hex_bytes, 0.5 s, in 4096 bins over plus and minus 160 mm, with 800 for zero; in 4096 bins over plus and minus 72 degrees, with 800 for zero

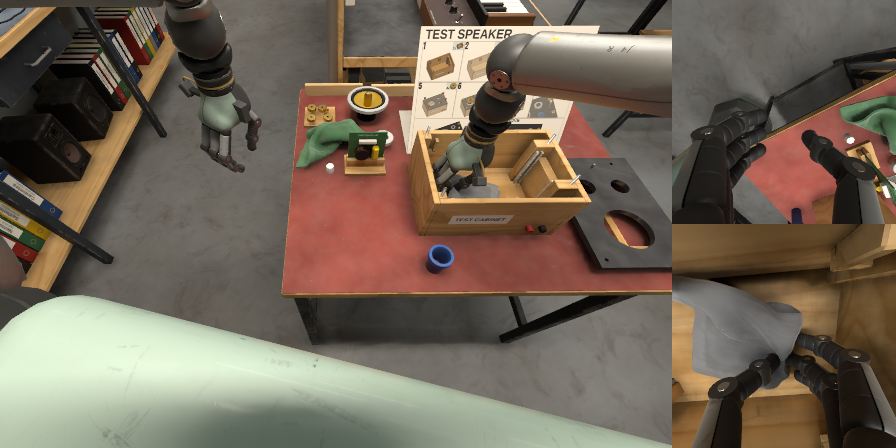R 280 549 450, -1 100 0, -100 -1 -1, 4, tips 0 -13 144, 23 22 146, 0 8 147, -23 18 146. L -195 433 444, -1 100 0, 56 1 83, 40, tips 0 30 145, 23 -28 146, 0 -28 146, -23 -28 147. Base. Camera 1403, 0 85 53, 100 0 0

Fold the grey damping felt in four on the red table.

7B78007FB8017F9728FFF800800800800800800800800800800800800800800800800800800AF0800800800800800800800800800800800800800800800
